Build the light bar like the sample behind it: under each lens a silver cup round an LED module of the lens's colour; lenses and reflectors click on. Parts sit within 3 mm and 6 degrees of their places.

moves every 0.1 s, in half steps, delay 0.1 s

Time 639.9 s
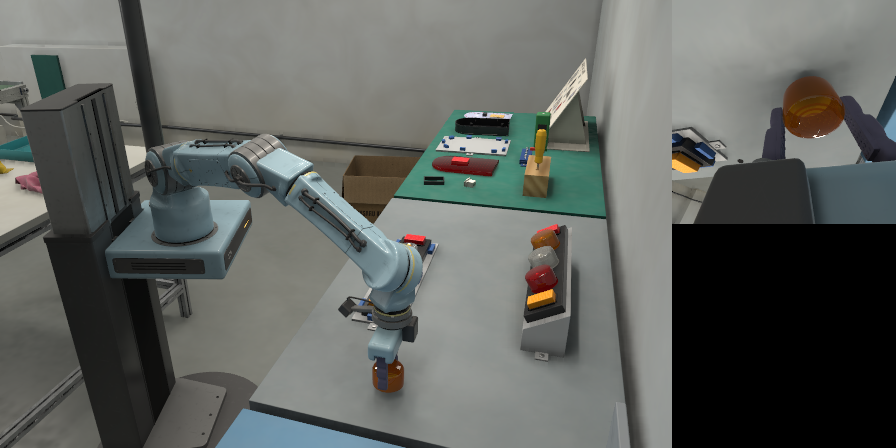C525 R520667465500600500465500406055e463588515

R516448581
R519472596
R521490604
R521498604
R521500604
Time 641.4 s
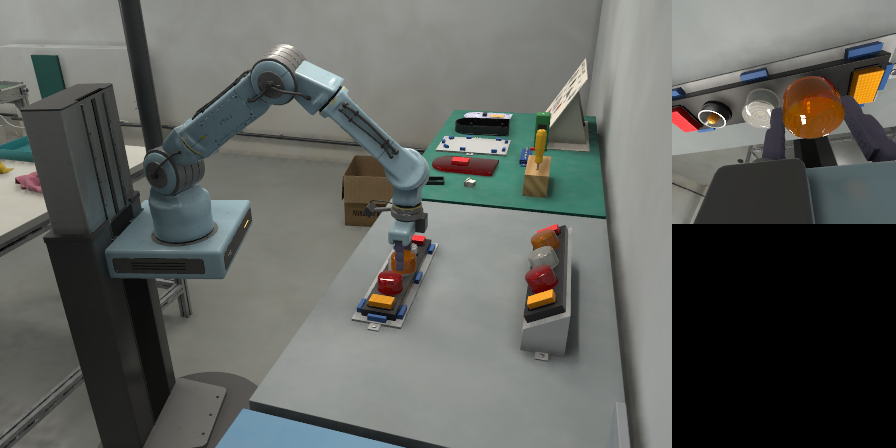C525 R536656545500600500465500406055e473554553

R521500604
R521504604
R517508599
R513514575
R509520549
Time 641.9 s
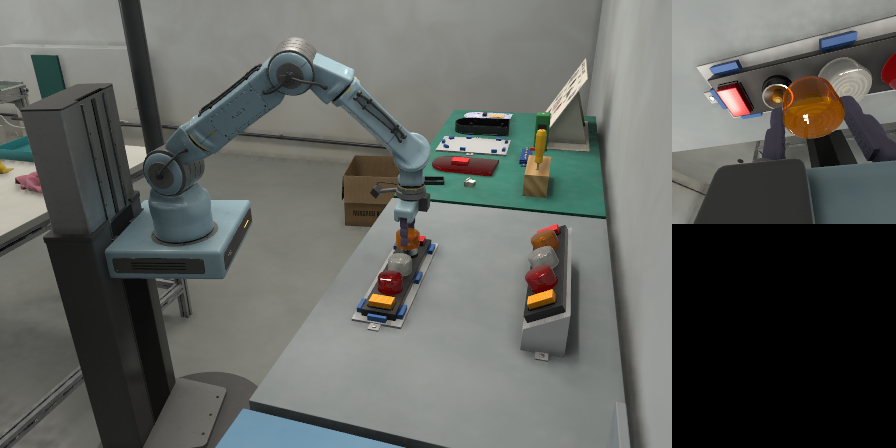C525 R541657573499600500465499406055e479554569

R506514524502500498500
hold
hold
hold
R500520498
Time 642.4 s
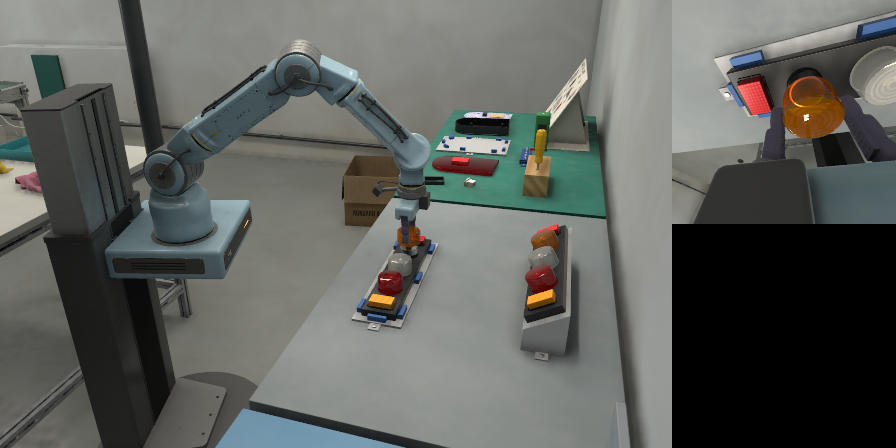C525 R542659580500600500465501406055e481555573

R498540498e515524493
R500540500e515524493
R500528500
R500522500
R500522500
